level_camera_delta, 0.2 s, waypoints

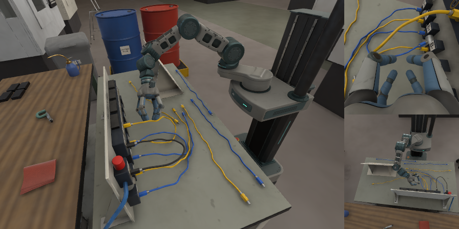R -133 517 594, 5 71 -70, -92 30 23, 42, tips 0 -31 158, 30 0 158, 0 30 157, -30 0 158. Base. Camera 632, -4 65 76, 100 6 0

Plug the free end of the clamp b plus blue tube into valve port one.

R499505492497489506501t500500500m500500500r499500500
